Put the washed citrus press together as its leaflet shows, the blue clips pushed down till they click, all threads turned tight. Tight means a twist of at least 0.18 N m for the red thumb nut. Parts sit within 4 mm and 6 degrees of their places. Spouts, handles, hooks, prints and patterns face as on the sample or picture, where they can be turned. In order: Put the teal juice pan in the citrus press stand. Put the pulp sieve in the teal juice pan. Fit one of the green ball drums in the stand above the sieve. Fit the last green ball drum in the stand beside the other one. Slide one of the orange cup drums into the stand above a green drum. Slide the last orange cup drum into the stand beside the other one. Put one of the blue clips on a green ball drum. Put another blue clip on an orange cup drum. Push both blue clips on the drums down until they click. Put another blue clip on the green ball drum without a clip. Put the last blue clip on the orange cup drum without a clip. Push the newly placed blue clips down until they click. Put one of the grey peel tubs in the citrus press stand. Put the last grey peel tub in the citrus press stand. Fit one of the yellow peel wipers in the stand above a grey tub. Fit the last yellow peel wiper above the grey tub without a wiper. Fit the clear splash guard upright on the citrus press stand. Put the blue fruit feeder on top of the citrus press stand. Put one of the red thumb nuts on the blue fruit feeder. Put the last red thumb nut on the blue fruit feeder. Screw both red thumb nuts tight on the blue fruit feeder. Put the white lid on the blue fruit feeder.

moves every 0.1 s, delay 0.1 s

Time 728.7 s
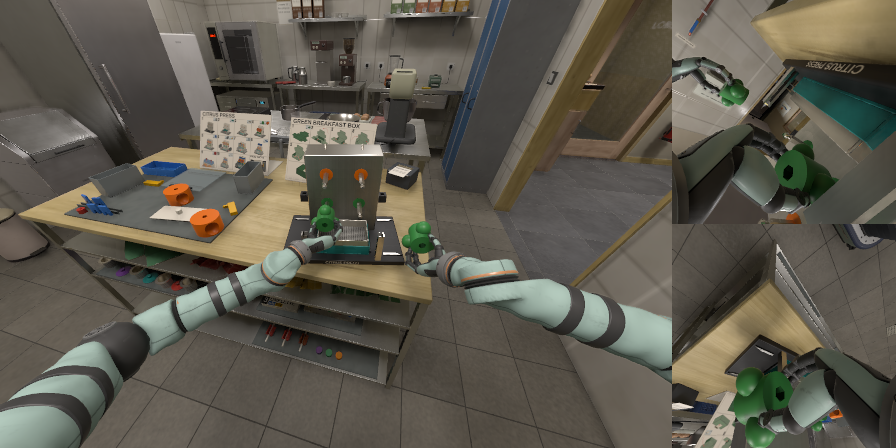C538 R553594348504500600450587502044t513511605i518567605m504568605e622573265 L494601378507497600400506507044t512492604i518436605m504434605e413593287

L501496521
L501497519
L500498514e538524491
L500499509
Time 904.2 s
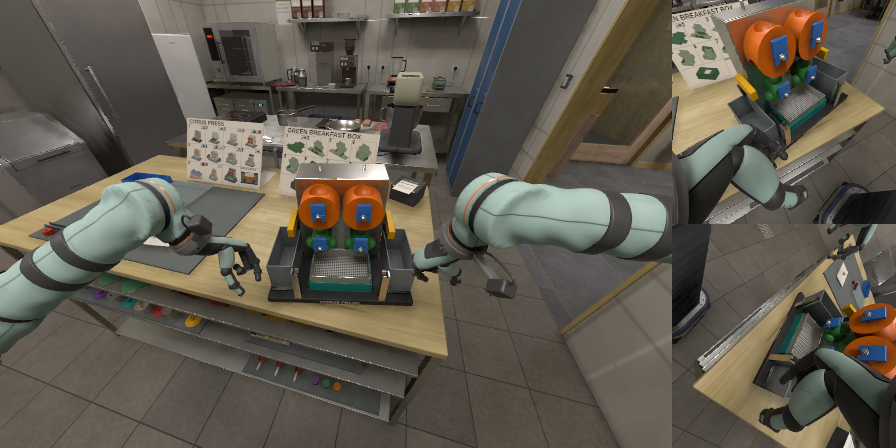C538 R550586317548587510419539544024t513514605i513564605m506536562e616536276 L460586315535581454472462412024t513486604i513435605m506464562e383571275

L500497491505506502500
L501498496
hold
L500499499
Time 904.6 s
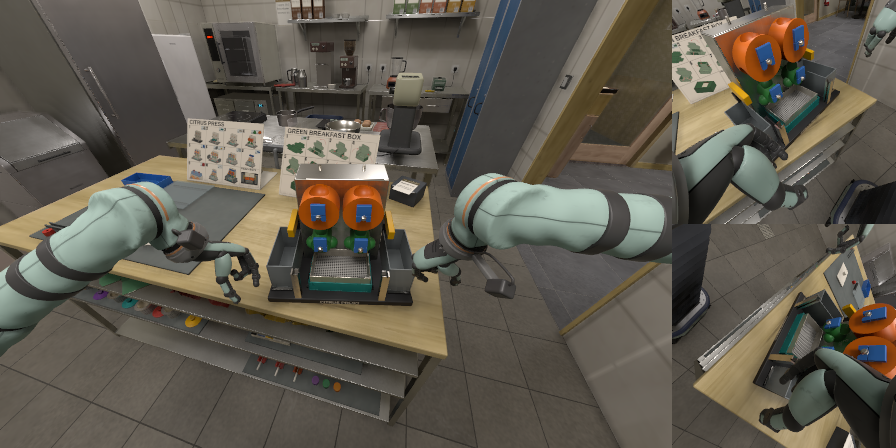C538 R550586317548587510419539544024t513514605i513564605m506536562e616536277 L459586312530585457467467412024t513486604i513435605m506464562e382572273

hold
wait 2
R500498498
hold
hold
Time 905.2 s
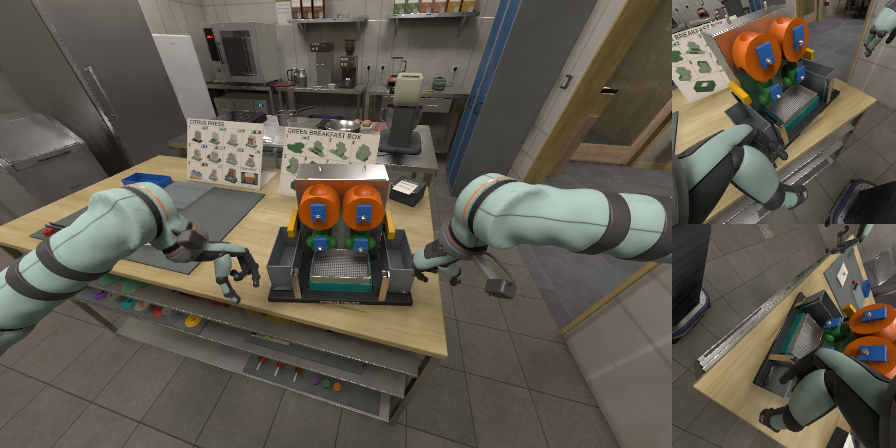C538 R549586317548587510419539544024t513514605i513564606m506536562e616536277 L459586312530585456467466412024t513486604i513435605m506464562e382572273

hold
B502505500
B504513500
B507522500
B510531499
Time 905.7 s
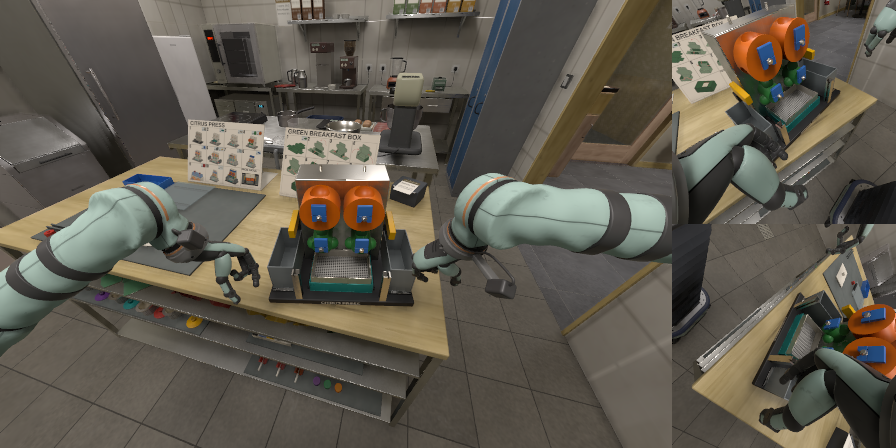C538 R549586317547588510419539544024t513514605i513564606m506536562e614536277 L459586313530585456467466412024t513486604i513435605m506464562e380572274

B513540499
R496498500 B515547500
B517553500
B519558499
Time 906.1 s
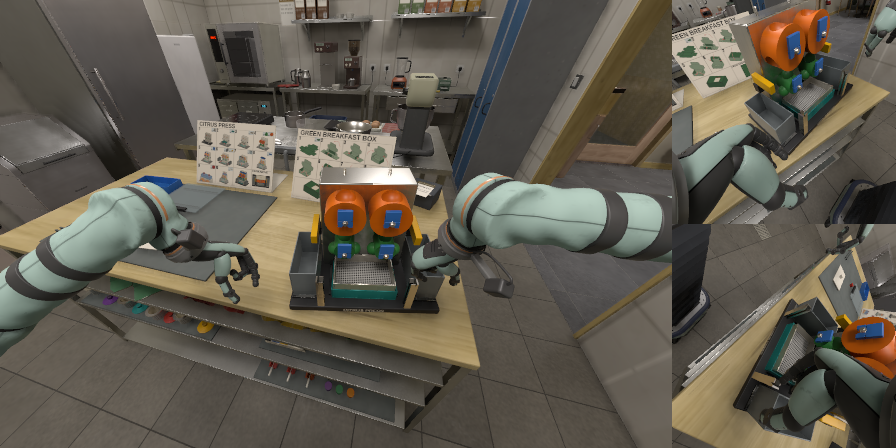C538 R549586317548587510419539544024t513514605i513564606m506536562e614536277 L459586313530585456467466412024t513486604i513435605m506464562e381572273

B520561499
B520563499
B520564500
B520564500
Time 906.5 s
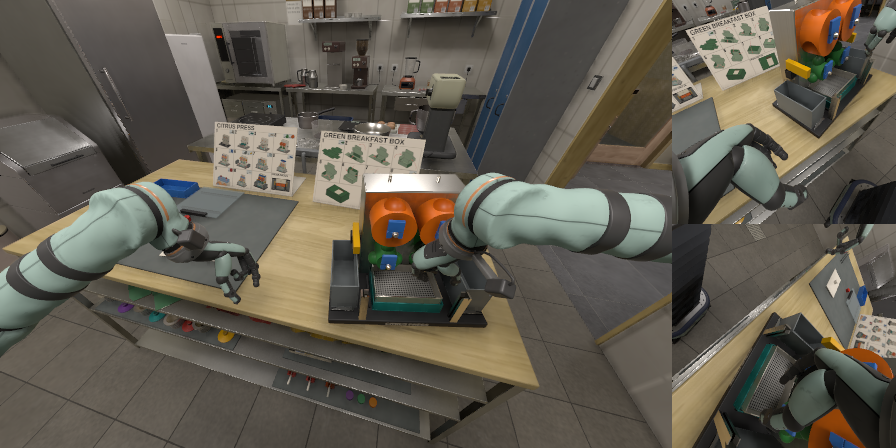C538 R549586317548587510419539544024t513514605i513564605m506536562e615536277 L459586312530585456467466412024t513486604i513435605m506464562e381572273

B520562499
B519558499
B518553500
B516547500
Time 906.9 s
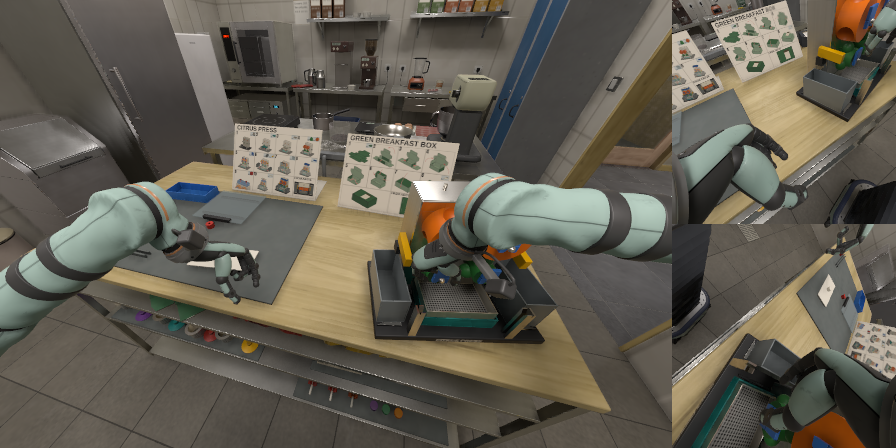C538 R550586317548587510419540544024t513514605i513564605m506536562e616535276 L460586312531585456467466412024t513486604i513435605m506464562e382572273

B513541499
B510533499
B508524500
B505515500
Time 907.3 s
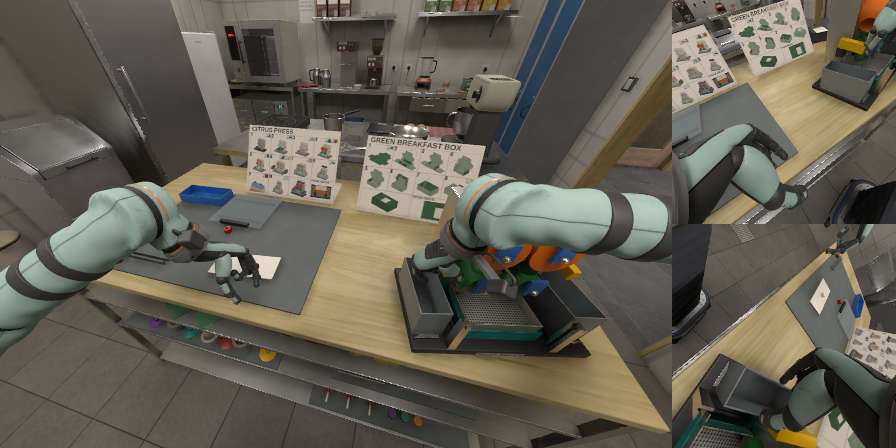C538 R550586317548587509419540544024t513514605i513564605m506536562e617535276 L460586312531584456467466412024t513486604i513435605m506464562e383572273

B502507500
B502505500
B505511500
B510521500
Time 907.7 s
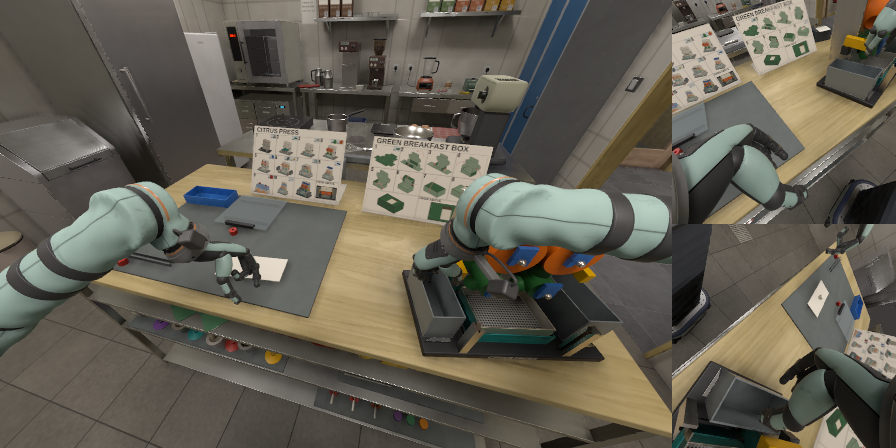C538 R549586317547587510419539544024t513514605i513564605m506536562e614536277 L459586312530585456467466412024t513486604i513435605m506464562e380572274

B514530500
B517538499
B520544499
B523550500
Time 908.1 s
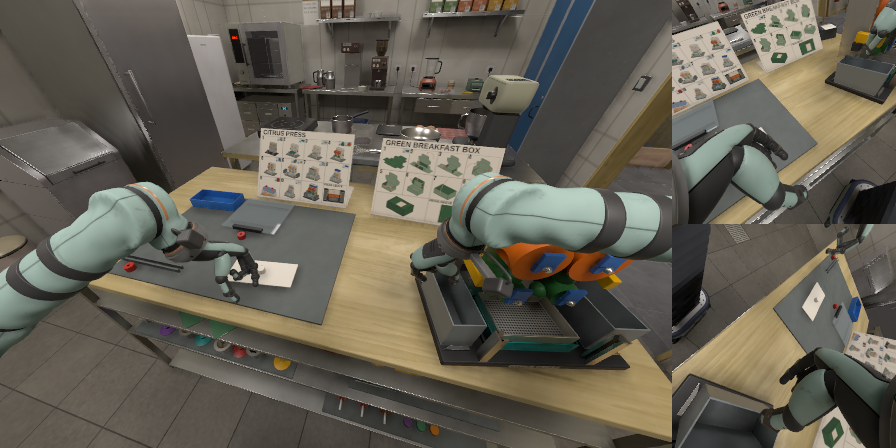C538 R549586317548587510419539544024t513514605i513564606m506536562e614536278 L459586313530585456467466412024t513486604i513435605m506464562e381572273

B525554500
B526558499
B528560499
B528561500
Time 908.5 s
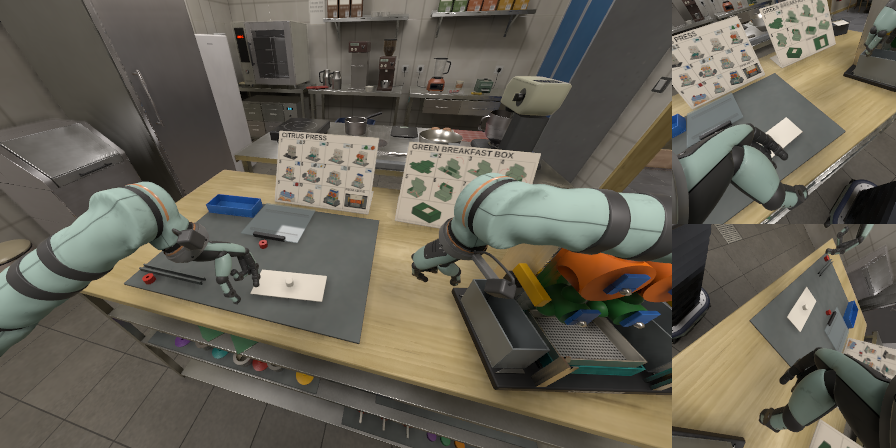C538 R549586317548587510419539544024t513514605i513564605m506536562e615536277 L459586313530585456467466412024t513486604i513435605m506464562e381572274

B528561500
B527560499
B526557499
B524552500
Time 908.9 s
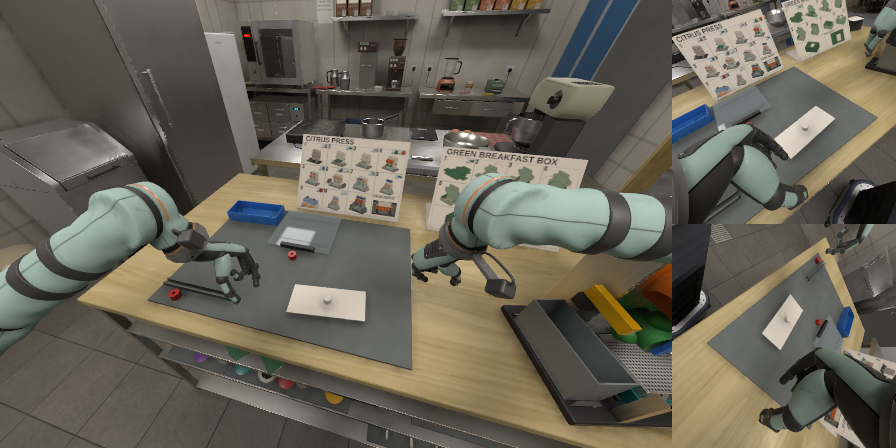C538 R549586317548587510419539544024t513514605i513564605m506536562e616535276 L460586312530585456467466412024t513486604i513435605m506464562e382572273

B521547500
B518540500
B515533500
B512525500
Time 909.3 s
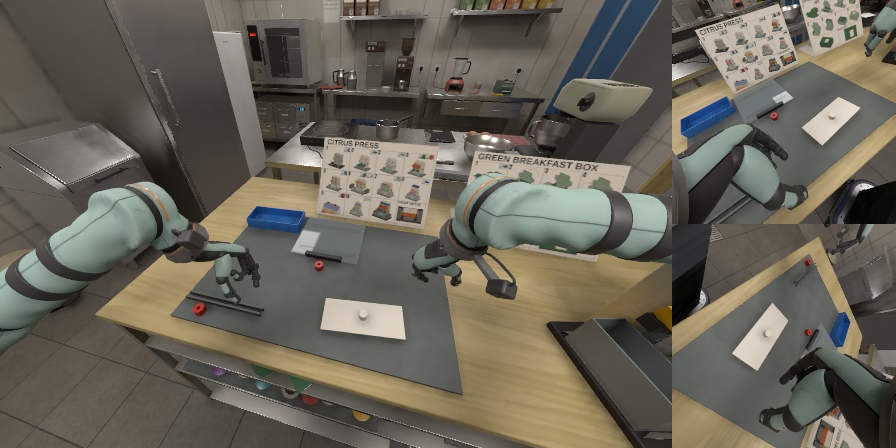C538 R550586317548587509419540544024t513514605i513564605m506536562e617535276 L460586312531584456467466412024t513486604i513435605m506464562e383572273

B508517499
B504508500
hold
hold
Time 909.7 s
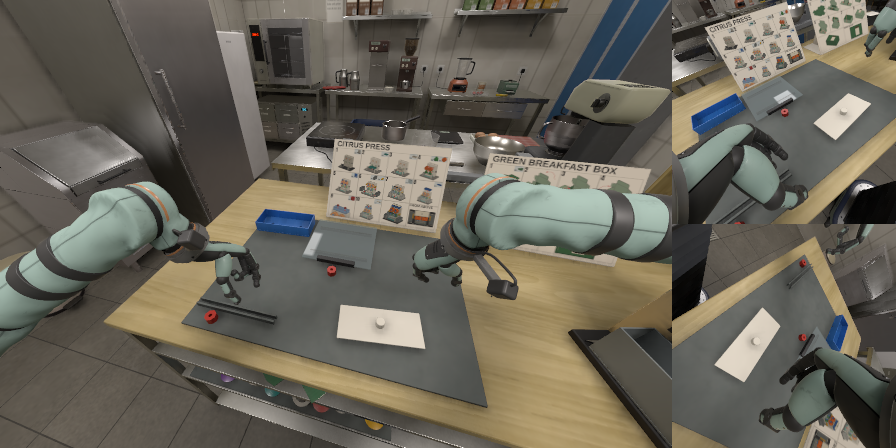C538 R550586317548587509419540544024t513514605i513564605m506536562e617535275 L460586312531584456467466412024t513486604i513435605m506464562e383571273

hold
hold
hold
hold
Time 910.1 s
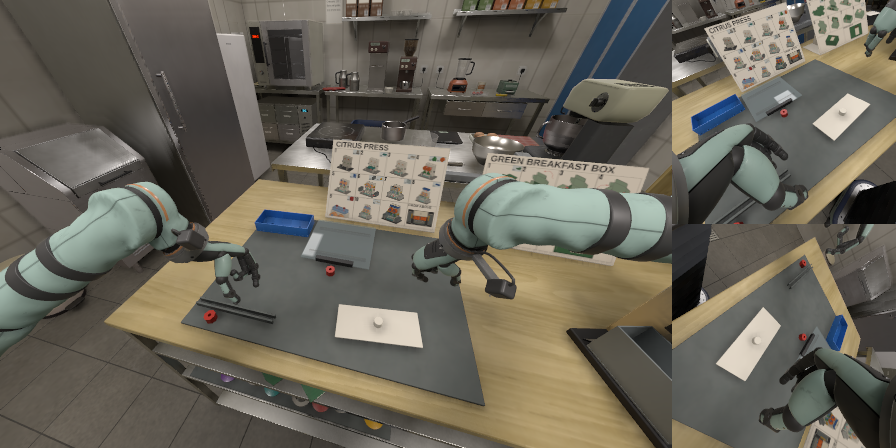C538 R549586317548587510419539544024t513514605i513564605m506536562e615536277 L459586312530585456467466412024t513486604i513435605m506464562e381572273

Lt500503501i500495501
Lt500511502i500487501
Lt500519500i500481499
Lt500520498i500482497
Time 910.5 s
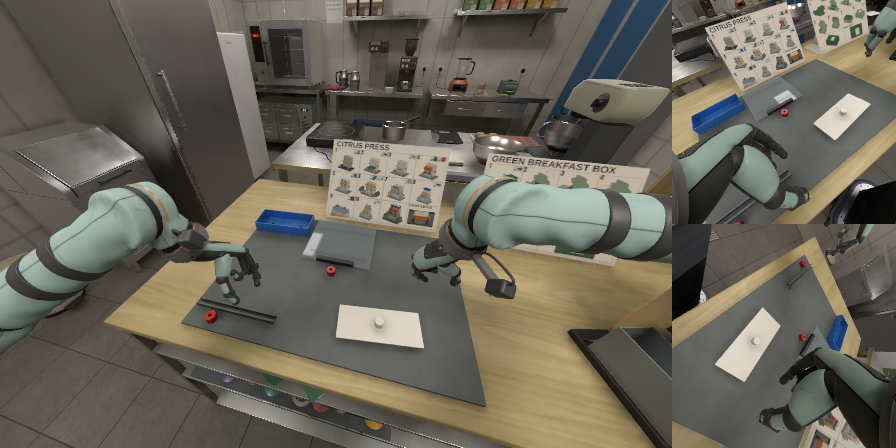C538 R549586317548587510419539544024t513514605i513564605m506536562e615535277 L459586312530585456467466412036t513494606i512426606m506464562e382572273

hold
hold
hold
hold
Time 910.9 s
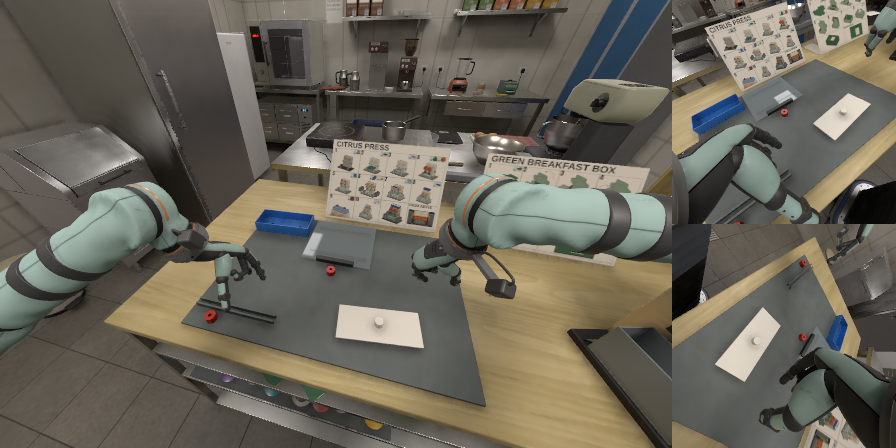C538 R549586317548587510419539544024t513514605i513564606m506536562e616535277 L459586312530585456467466412060t513510603i512411603m506464562e382572273

hold
Ri500501500
Rt499496501i500506501m499500507
Rt499488501i502515501m498508525
Rt500481499i504518500m498532539
Rt500481497i505517497m498551533
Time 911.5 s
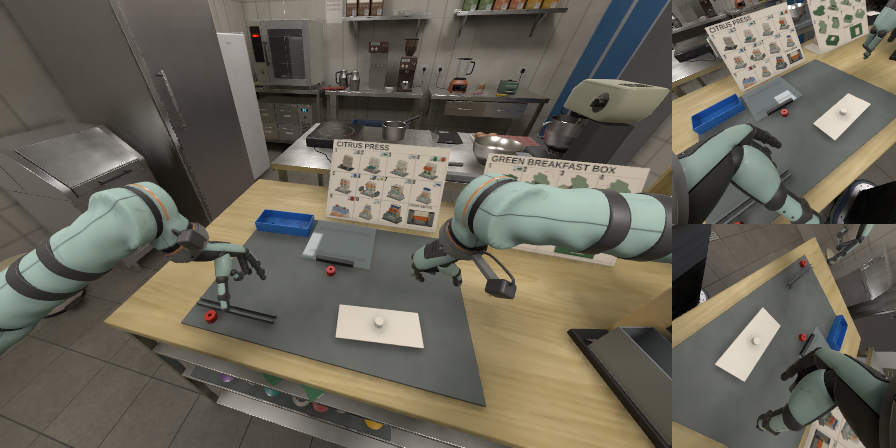C538 R549586317548587510419539544039t512506606i514575607m505539580e615535277 L459586312530585456467466412060t513510603i512411603m506464562e382572273

Rm500539517
Rm501523502
Rt500497500m501510500
Rm500506500
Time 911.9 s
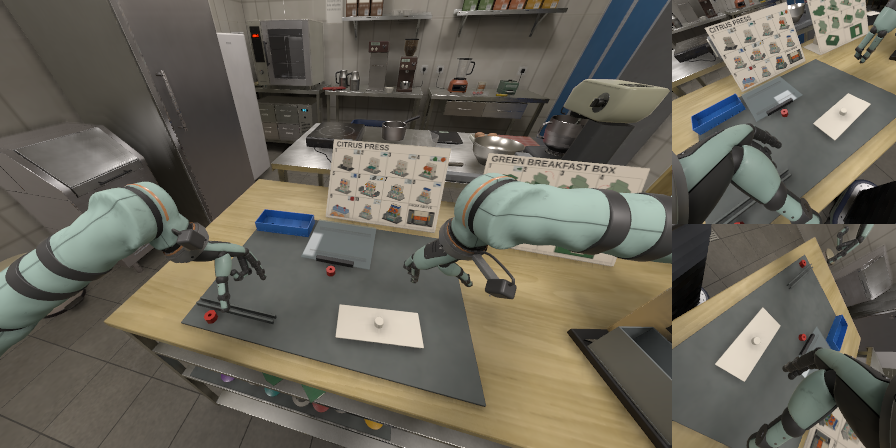C538 R549586317548587510419539544081t513490603i518585605m504585605e615535277 L459586312530585456467466412060t513510603i512411603m506464562e382572273

hold
Rt500509502i500499500m500497500 L501499500t500492501i500506501
R499500502502503503500t500514502i500493500m500490500 L503501503502500501500t500489498i500514494
R497501507505506506500t500515501i500491500m500489500 L505503508504500501500t500486493i500518488
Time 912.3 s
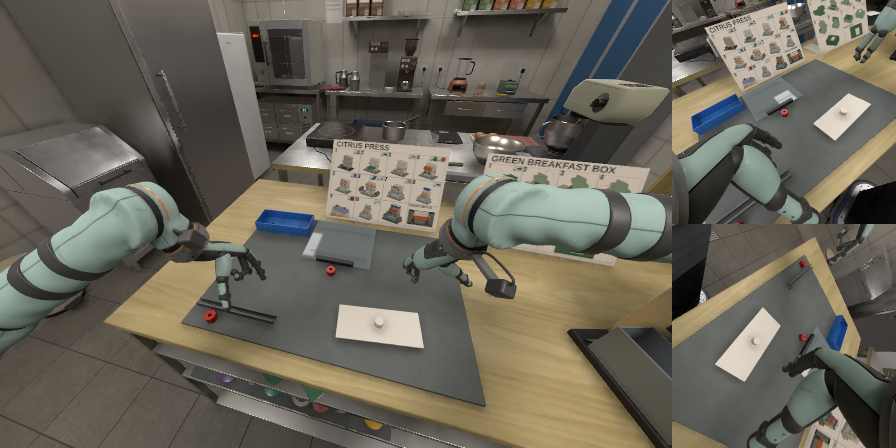C538 R549586317547588510419539545079t513494604i518583606m504587606e616535277 L460586313530585457467467412054t513506604i512415604m506464562e382572273

R495502511507508509500t500511500i500493499m500489500 L508506514506499502500t500487487i501513488
R494503513509510511500t500509499i500492499m500489499 L511508519507499503500t500490489i501510493
R494503514510510511500t500510500i500491500m500488500 L513510523508499503500t500490493i501510498
R493503514510510511500t500505500i500490500m500490500 L513511525510499503500t501490497i501505499e520518513
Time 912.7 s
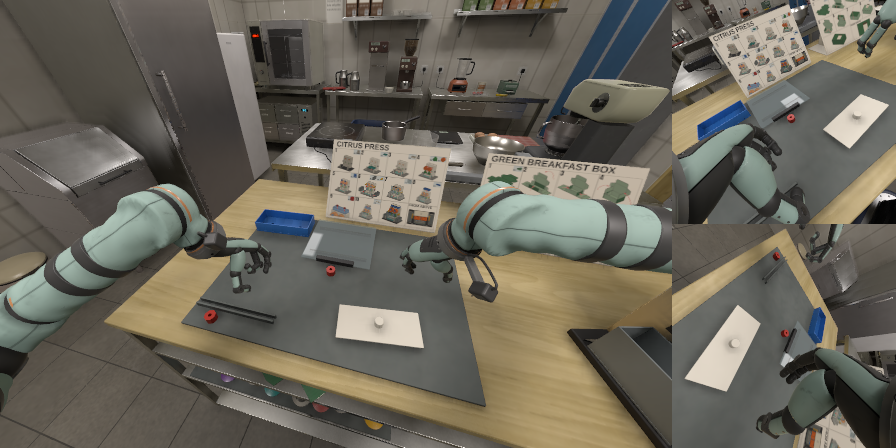C538 R546587323536592514422522559051t513509605i518572605m504572605e617539276 L463590321528589464469473409028t513490592i513434592m506464562e386575277

R493503513509511512500t500504500i500495500m500495500 L513511525510499503500t501494499i501504500e522519512
R493503513509511512500t500500499i500499500m500499500 L514512525510498503500i500502500e522517511
R493503514510511512500t501510498i500494499m500497499 L514512525510498504500e522516510
R493504514510511512500t500501500i500498500m500499500 L514512525510499504500t500499500e522516509
